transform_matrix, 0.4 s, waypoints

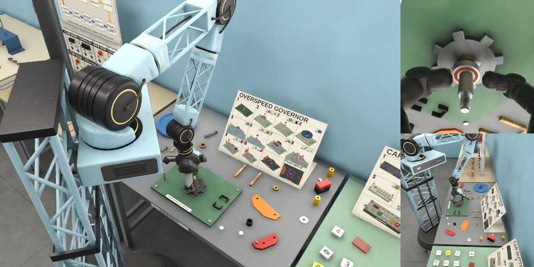R 324 196 43, 17 -8 -98, 35 94 -1, 34, tips 0 -29 158, 30 123 159, 0 28 161, -30 123 158. Base. Camera 132 -741 1151, 17 73 -66, 97 -22 0
matrix: -0.922 0.347 0.172 0.324 0.338 0.938 -0.079 0.196 -0.189 -0.014 -0.982 0.043; gripper: 0.034; thumb: 0.000 -0.029 0.158; index: 0.030 0.123 0.159; middle: 0.000 0.028 0.161; ring: -0.030 0.123 0.158
base: 0.000 0.000 0.000

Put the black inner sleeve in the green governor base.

matrix: -0.932 0.334 0.141 0.335 0.325 0.942 -0.079 0.185 -0.159 -0.028 -0.987 0.052; gripper: 0.032; index: 0.030 0.125 0.157; middle: 0.000 0.027 0.161; ring: -0.030 0.124 0.157
